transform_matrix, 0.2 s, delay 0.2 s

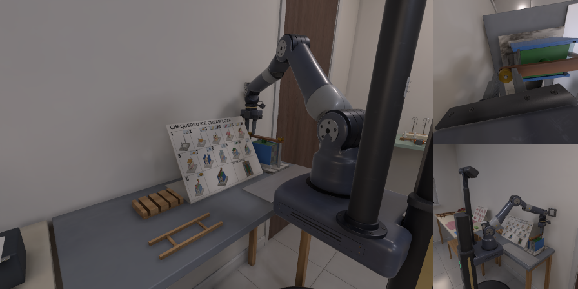R 601 -177 171, 0 0 -100, -97 -25 0, 28. Base. Camera -186 622 385, 78 -57 -25, -59 -81 0
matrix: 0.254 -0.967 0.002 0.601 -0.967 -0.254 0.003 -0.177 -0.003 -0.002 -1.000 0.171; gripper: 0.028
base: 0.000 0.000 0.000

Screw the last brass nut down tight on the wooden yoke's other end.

matrix: -0.031 -0.999 -0.007 0.601 -1.000 0.031 -0.001 -0.177 0.001 0.007 -1.000 0.171; gripper: 0.043
